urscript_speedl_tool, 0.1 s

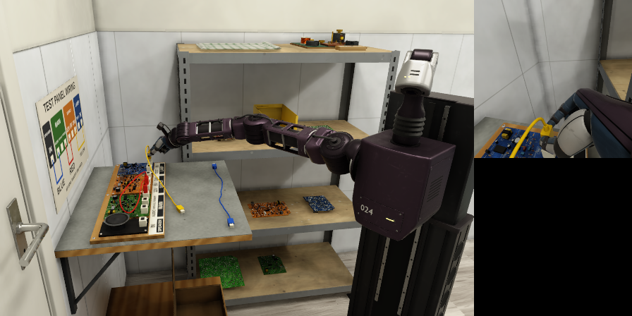R -326 505 1301, -73 67 -8, -11 -1 99, 6, tips 12 24 104, 14 47 105, 6 37 54, -8 35 48, -18 34 44. Base. Camera 1434, 1 37 93, 100 -2 0

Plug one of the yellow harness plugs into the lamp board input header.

speedl(in_tool([-0.004, -0.010, 0.011, -0.07, 0.04, -0.08]), a=5)
rq_move(255)
set_thumb([0.000, 0.000, 0.000])
set_index([0.000, 0.000, 0.000])
set_middle([0.000, 0.003, -0.011])
set_ring([0.001, 0.009, -0.014])
set_little([0.000, 0.000, 0.000])
set_base([0.000, 0.000, 0.00])
